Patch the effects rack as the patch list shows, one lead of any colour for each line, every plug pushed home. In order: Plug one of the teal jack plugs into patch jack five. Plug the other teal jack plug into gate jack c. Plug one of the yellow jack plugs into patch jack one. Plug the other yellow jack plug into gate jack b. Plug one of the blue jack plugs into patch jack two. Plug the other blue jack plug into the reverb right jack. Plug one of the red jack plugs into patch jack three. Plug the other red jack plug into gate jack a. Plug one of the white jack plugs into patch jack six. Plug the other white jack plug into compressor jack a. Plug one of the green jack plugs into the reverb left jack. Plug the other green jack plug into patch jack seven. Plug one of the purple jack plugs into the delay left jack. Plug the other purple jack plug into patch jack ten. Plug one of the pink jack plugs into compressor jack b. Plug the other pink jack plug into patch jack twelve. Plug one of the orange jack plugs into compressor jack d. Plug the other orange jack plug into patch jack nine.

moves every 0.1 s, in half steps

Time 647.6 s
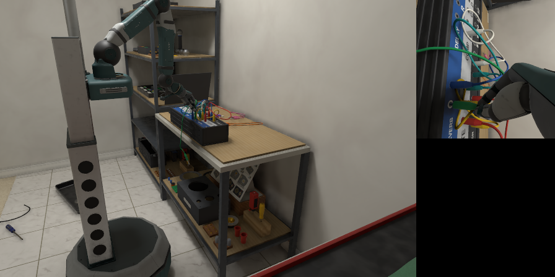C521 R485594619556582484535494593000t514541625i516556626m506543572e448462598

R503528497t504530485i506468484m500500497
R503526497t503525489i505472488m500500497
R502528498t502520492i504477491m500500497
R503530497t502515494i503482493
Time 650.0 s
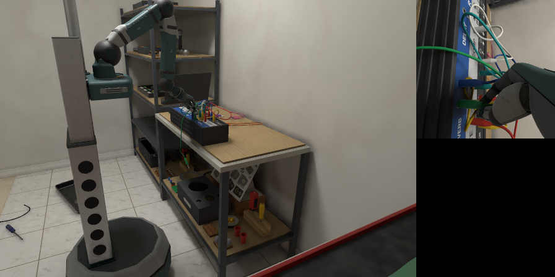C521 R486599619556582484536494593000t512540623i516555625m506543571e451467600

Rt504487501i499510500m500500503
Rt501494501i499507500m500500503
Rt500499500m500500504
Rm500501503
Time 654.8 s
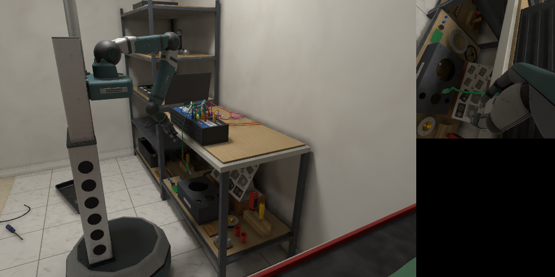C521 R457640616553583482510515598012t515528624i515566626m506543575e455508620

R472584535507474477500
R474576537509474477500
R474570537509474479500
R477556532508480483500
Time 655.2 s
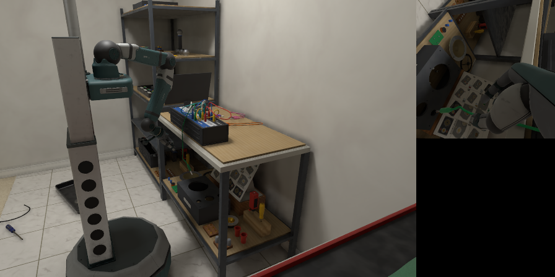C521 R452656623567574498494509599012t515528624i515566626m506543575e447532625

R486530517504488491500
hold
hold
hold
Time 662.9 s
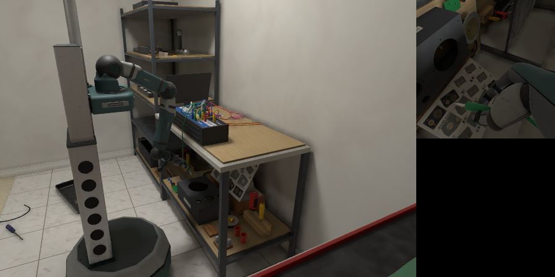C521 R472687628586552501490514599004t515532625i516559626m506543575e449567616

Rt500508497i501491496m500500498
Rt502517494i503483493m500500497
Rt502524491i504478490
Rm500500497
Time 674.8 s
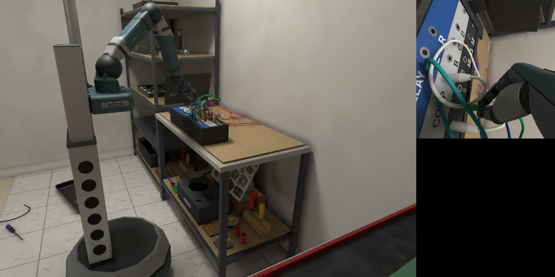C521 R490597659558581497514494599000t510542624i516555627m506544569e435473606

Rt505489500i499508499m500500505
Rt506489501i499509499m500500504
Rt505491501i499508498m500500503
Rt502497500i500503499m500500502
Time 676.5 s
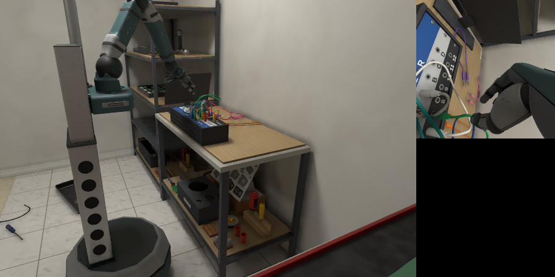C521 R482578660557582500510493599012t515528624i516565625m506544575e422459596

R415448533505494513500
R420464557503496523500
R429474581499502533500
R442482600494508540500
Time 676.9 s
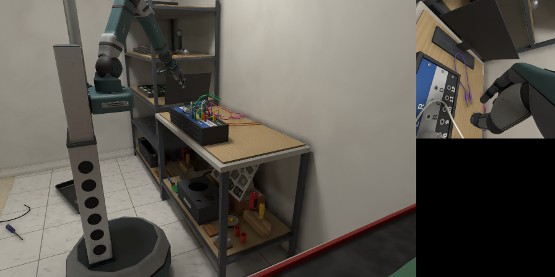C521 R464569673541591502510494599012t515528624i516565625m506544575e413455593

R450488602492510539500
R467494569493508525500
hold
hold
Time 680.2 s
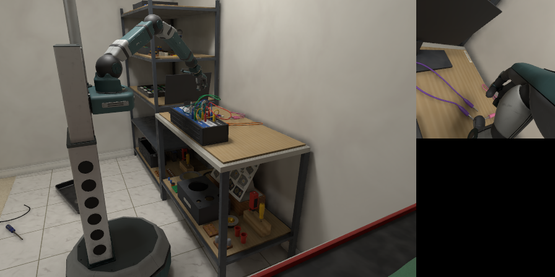C521 R496584709506600507558491581022t516520607i517570608m506544575e435486620

R586536549512524509500t500501499i500498499
R582534546512522509500t500503499i501493498m500500498
R573530540510520508500t500501500i500499500m499500500
R562526536511516506500t501503500m500500501
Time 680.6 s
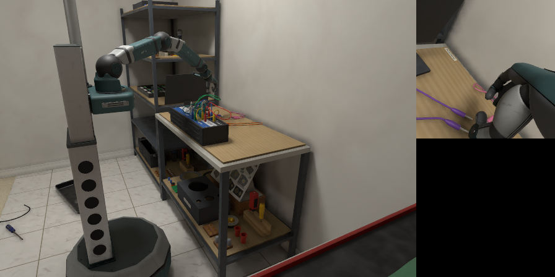C521 R510591718500599513569491571015t517525606i518565607m506544573e444507626

R542516523507510504500t501502500i500501501m500500501
Rt500506498i501493498m500500498
Rt500501500i500500501m500500499
R500498498t500500501i500501501m500500501
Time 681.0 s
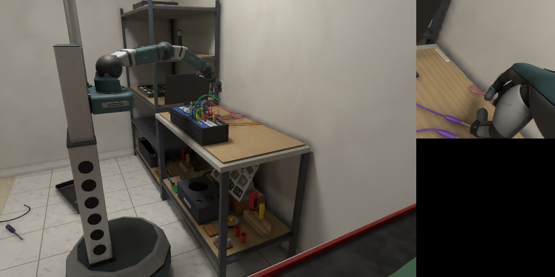C521 R517593722499599516574490567008t517530605i518562607m506543573e446517627

Rt500499501m500500501
Rm500500501
hold
R500500498
R500500498
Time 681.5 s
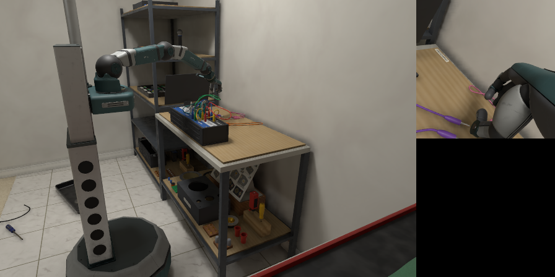C521 R517594722499599516574490567011t517529606i518565608m506543574e446516627

hold
hold
R500502500
R500512500e500510498
R500526498e500524500
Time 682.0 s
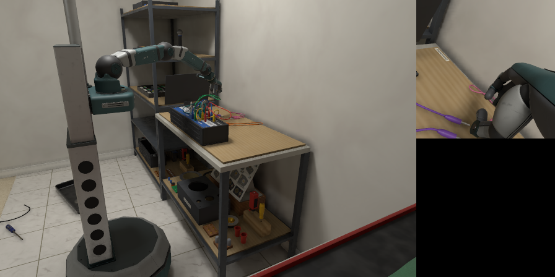C521 R517595722499599516574490567011t517529606i518565608m506543574e446517627

R500542498e500538500
R500552500e500548500
R500552500e500548500
R500546500e500544500
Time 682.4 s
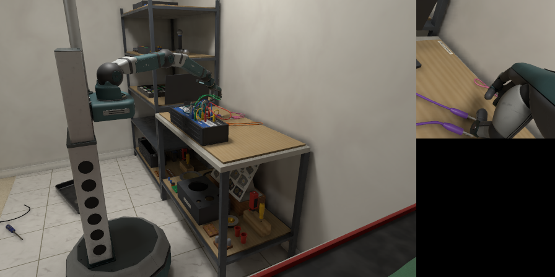C521 R517604722499599516574490567011t517529606i518565608m506543574e446526627

R500538500e500538500
R500534500e500536500
R500536500e500536500
R500534500e500534500
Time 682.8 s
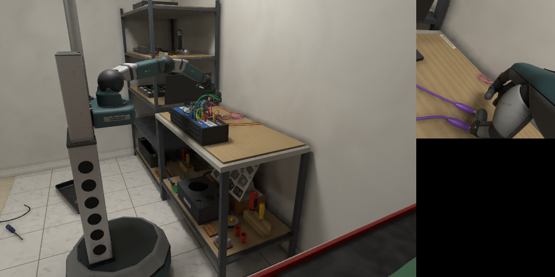C521 R517613722499599516574490567011t517529606i518565608m506543574e446534627

R500530500e498532500
R500534500e498536498
R500536498e500538500
R500530498e498532498
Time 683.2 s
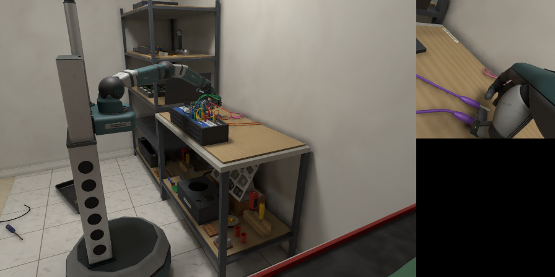C521 R517620722499599516574490567011t517529606i518565608m506543574e446541627

hold
R500502500
hold
R500504500500500500500
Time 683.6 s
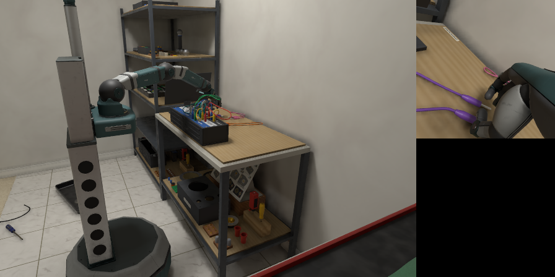C521 R517621722499599516574490567011t517529606i518565608m506543574e446543627

hold
R500502500t500502500i500498499
R498518500t500503499i500496498m500500499
R498540502t500502500i500498500m500501500
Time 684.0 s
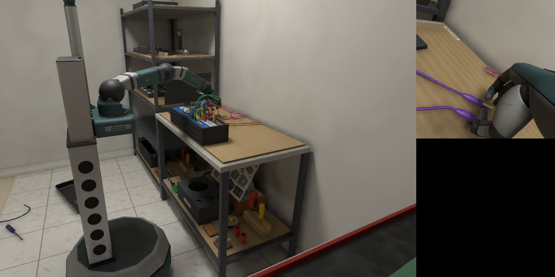C521 R517623722499599517574490567008t517530606i518563607m506543574e446544627

R497550503t500503499i500496499m500500499
R498550502t500500501i500500501m500500501
R500542500t501503499i501497499m500500499
R500538500t500499501i500501501m500500501
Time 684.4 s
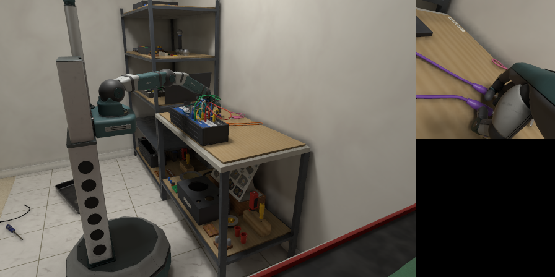C521 R517632722499599517574490567006t518532606i518562607m506543574e446552628

R502528500
R500520500
R500510500
Ri499502500
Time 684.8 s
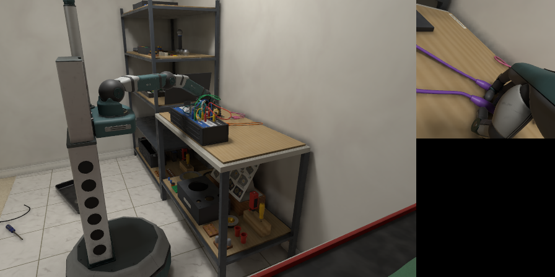C521 R517635722499599517574489567006t518531606i518561607m506543574e447555628

hold
Ri499503501
hold
hold
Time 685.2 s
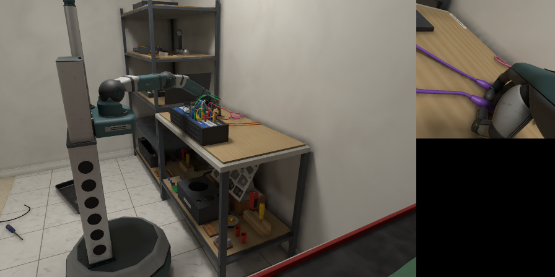C521 R517635722499599517574489567007t517531606i518562607m506543574e447555628

Ri499502501
hold
hold
hold
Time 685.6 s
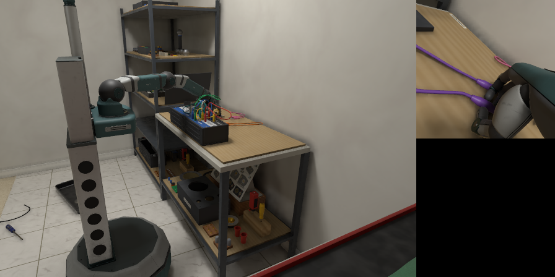C521 R517635722499599517574489567007t517531606i518563608m506543574e447555628

hold
hold
Rt501499501
hold
hold
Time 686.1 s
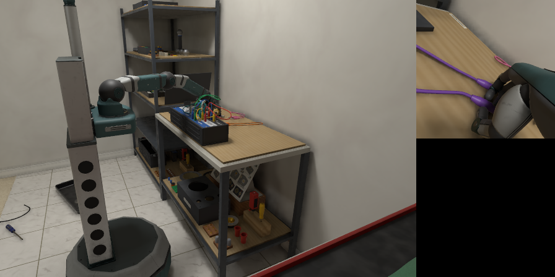C521 R517635722499599517574489567007t518532606i518563608m506543574e447555628

hold
Rt500498502i500499500
Rt500502501i500496499
Rt500504501i501494500
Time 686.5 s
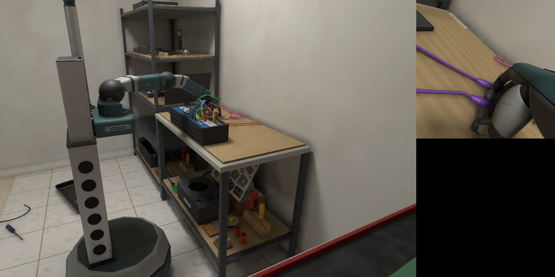C521 R517636722499599517574489567006t518532606i518563608m506543574e447555628

hold
Rt500503500i501495500
Rt500499499i500499498
Rt500501498i500497497m500500498
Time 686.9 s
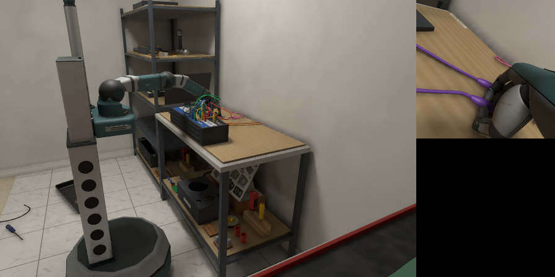C521 R517636722499599517574489567003t518533606i518559609m506543574e447555628

Rt501503498i501496497m500500497
Rm500500497
Ri501496499m500500497
Rt500503500i500495499m500500497
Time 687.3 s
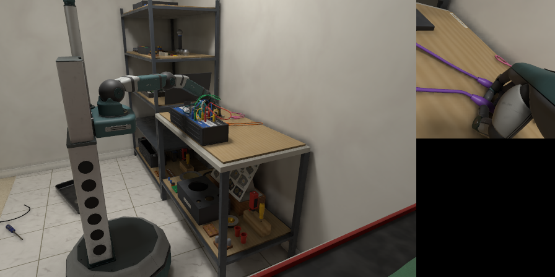C521 R517636722499599517574490567002t518534605i519559607m506544571e447556628

Rm500500497
Rm500500497
R500504500t500505498i501494497m500500497
R500496500t500506498m500500497
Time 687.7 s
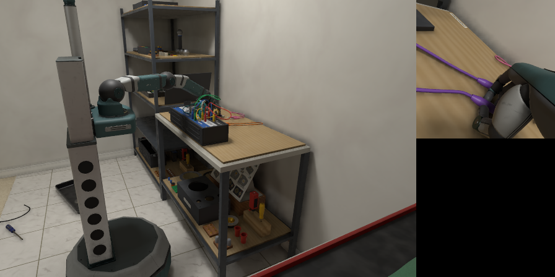C521 R517636722499599517574489567002t518534605i518558608m506544567e447556628

R500488500m500500497
R500478500t501507497i502493496m500500497
R500474498t501504499i501495498
R500468498t501502499i501496498m500501498
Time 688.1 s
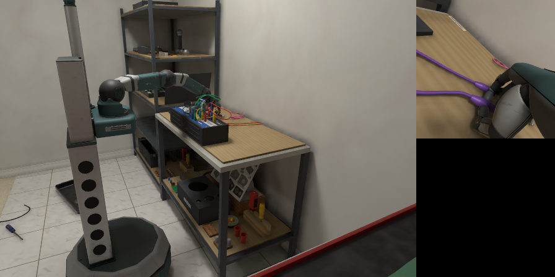C521 R517632722499599517574489567002t518534606i519558608m506544564e446552628

R500468498m500501500
R500476500t500503499m500501501
hold
hold
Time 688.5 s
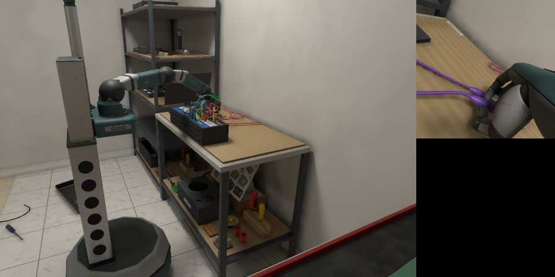C521 R517628722499599517574489567003t518534606i519558608m506545564e446549627

hold
R500498500
R500488500e500488500
R500474500e498474502
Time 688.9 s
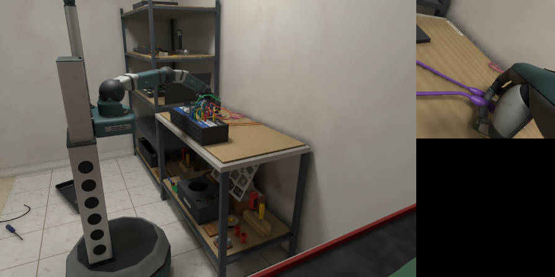C521 R517628722499599517574490567003t518534606i519558608m506545564e446548627

R500458500e500458500
R498450500e500450500
R500438500e498440500
R500442500e500444500
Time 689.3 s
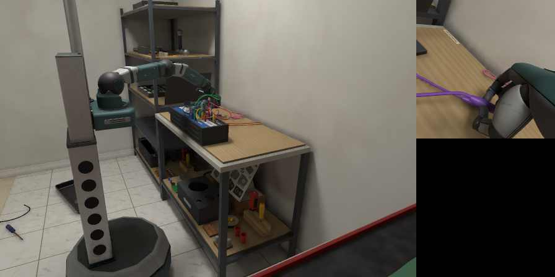C521 R517617722499599517574489567003t518534606i519558608m506545564e446538627

R500452498e500452500
R500456500e500456500
R500456500e500454500
R500452500e500454500
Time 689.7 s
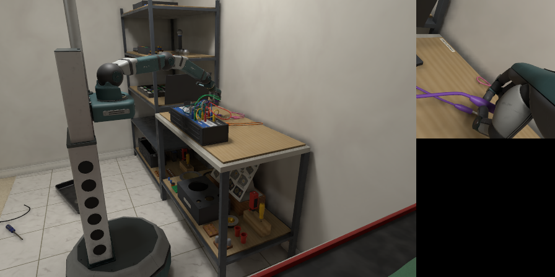C521 R517607722499599517574490567003t518534606i519558608m506545564e446528627

R500458500e500456500
R500460500e500458500
R500468500e500464500
R500480500
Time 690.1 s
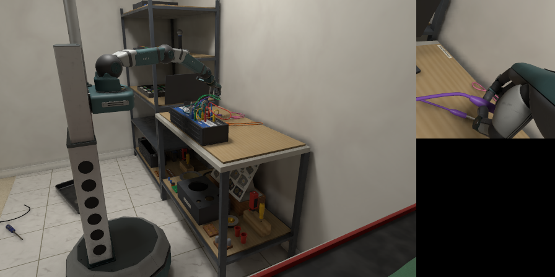C521 R517599722499599517574489567003t518534606i519558608m506545564e446519627

hold
R500500500
hold
hold
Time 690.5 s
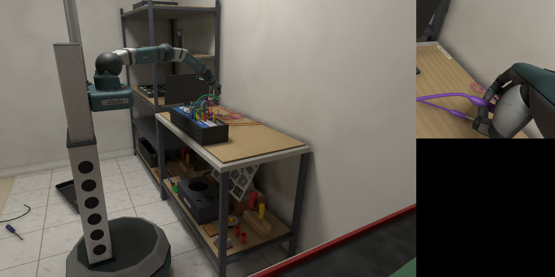C521 R517598722499599517574490567003t518534606i519558608m506545564e446519627

R494472480500500498500
R490446461498498498500
R487424448497498495500t501504498
R483426445497498497500i500497499
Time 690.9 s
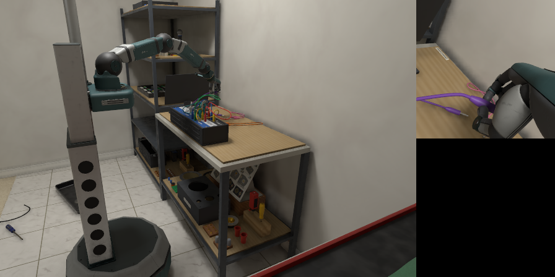C521 R515589716501599516573488567003t518534606i519558608m506545564e445503624

R476428442495496497500i500496498
R464432437495494497500t501505498
R449440434493494496500t501506498i501494498m500500499
R435452433492492498500t501506497i501494497
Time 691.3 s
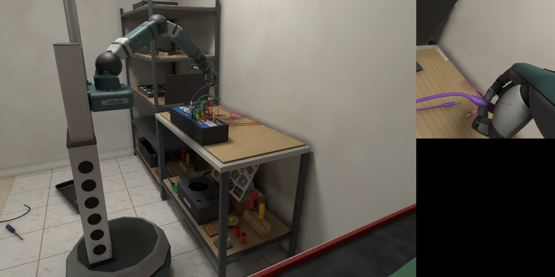C521 R508576703504599513571488570003t518534606i518558608m506545564e439482616

R424466435492490498500t501507497i501493497
R417476437492490498500m500500499
R411486438492488500500i501493496
R409494440492488500500
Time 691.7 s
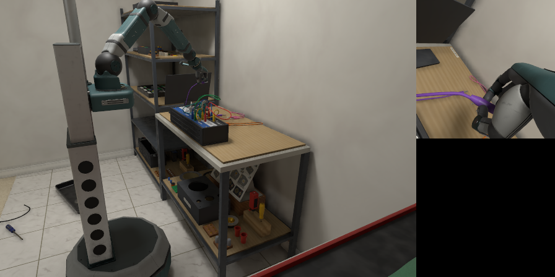C521 R495570691505599509566490574002t519534606i518558608m506545563e430467607

R408504441494490501500
R410514444493490503500
R411524448495490503500
R412534451495490503500
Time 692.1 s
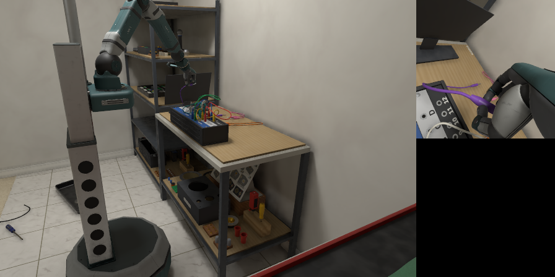C521 R474573677504600505560493580002t519534606i518558608m506545563e421458600

R412540453498492502500
R414546453498492502500
R417554456498490502500
R422562461498490502500
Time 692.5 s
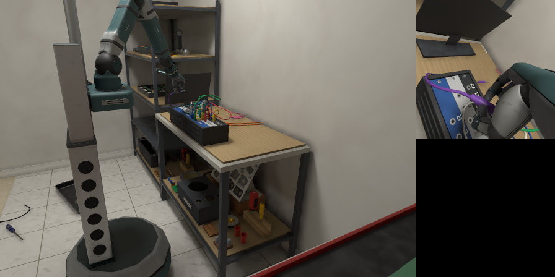C521 R457582667503600504554495584002t519534606i518558608m506545563e417456600

R429570466498492502500
R437576470500492502500t500505498i501495498
R444580474500492502500t499503499i500497499
R448584477500492502500m500500501
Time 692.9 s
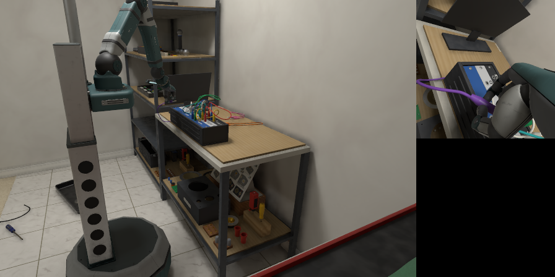C521 R445595661502600504550495587002t519534606i518558608m506545563e419462608

R453588480500492502500m500500502
R459588483500492500500i501497498
R466588487500494500500
R473586492500494500500
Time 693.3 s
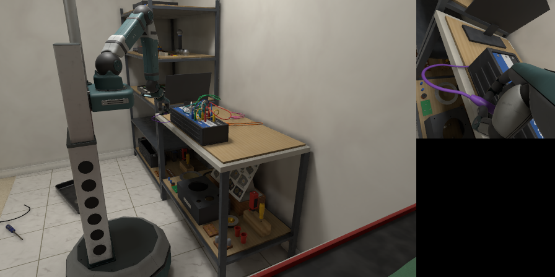C521 R436615657502600504545496589003t518534607i518558608m506545565e423476622

R478584495
R484580497500496500500
R486576499
R488568499500498500500
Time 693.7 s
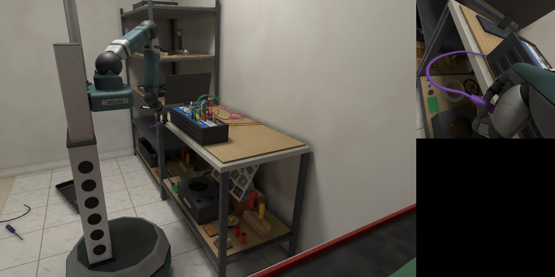C521 R432632656502600503542496591003t518534607i519558608m506545565e425493632

R492542498
hold
R500500500
hold
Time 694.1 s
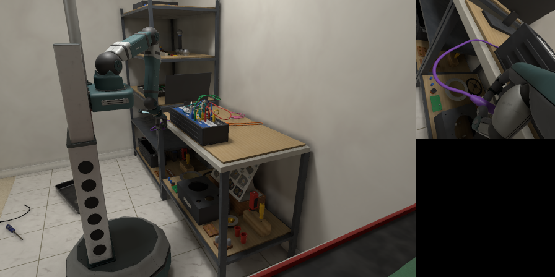C521 R431638656501600504542496591003t518534607i519558608m506545565e426498634

R500500500
hold
R500482502
R499448504500498500500
R498420508
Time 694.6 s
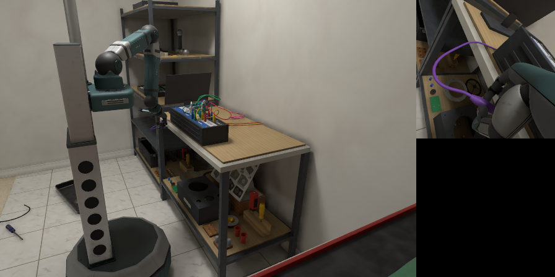C521 R431633656501600504542496591003t518534607i519558608m506545565e425494633

R498406508
R500402508
R500398510500498500500
R497396512
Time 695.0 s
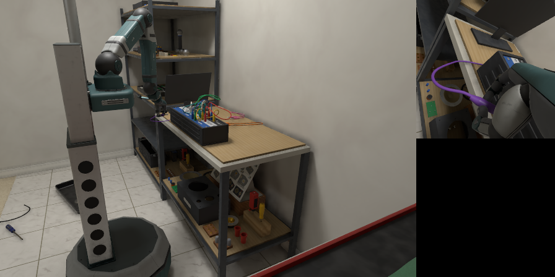C521 R431613658502600504541496591003t518534607i519558608m506545565e419474622

R497392514500498500500t500504498
R495390515500498500500
R494388517500496500500
R494388519
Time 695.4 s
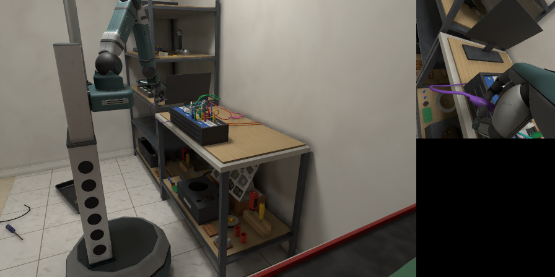C521 R431591661502600504539495592003t518534606i519558608m506545565e410457604

R494390519500496500500
R492390517
R492390517500496500500
R490390516
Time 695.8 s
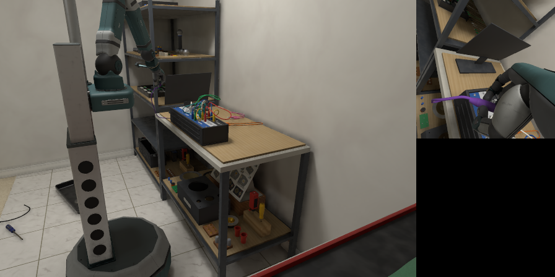C521 R429568665502600504537495593003t518534606i519558608m506545565e402447585

R489392514498496502500
R487394514498496502500t500505497i500495498m500500499
R487394512500496500500t501506497
R488398510500496500500t501507496i501494497
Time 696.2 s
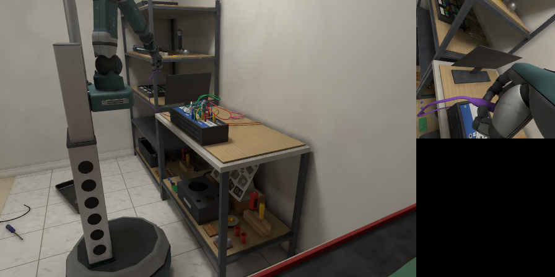C521 R427546667501600504534496594003t518534606i518558608m506545564e395444569

R486400509500496500500i501493497m500500499
R483406504498496502500t500508497
R482408498493496503500
R482414490491496504500
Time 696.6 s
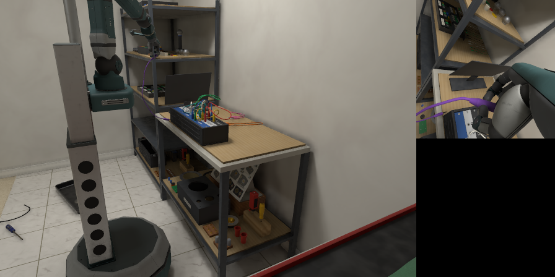C521 R424526668501600502532498595002t518534606i518558608m506545563e392443560

R481420486489496504500t501507496
R479428483489496504500
R479432483489496504500
R483448486491498504500
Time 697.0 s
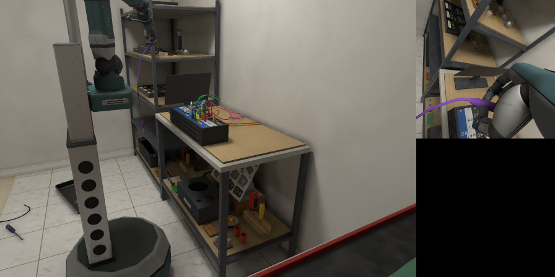C521 R421513665499600496529505595002t518534606i518558609m506545563e390444555

R491474492
hold
R500500502
hold
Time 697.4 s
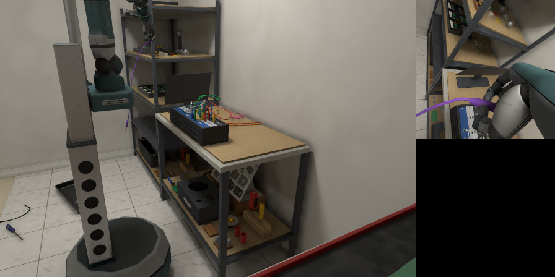C521 R419508663498600492529508595002t518534606i518558609m506545563e390444554

hold
hold
hold
hold
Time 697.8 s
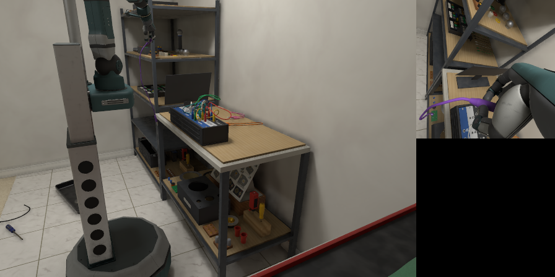C521 R419508663497600492529508595002t518534606i518558609m506545563e390444554

hold
hold
hold
hold
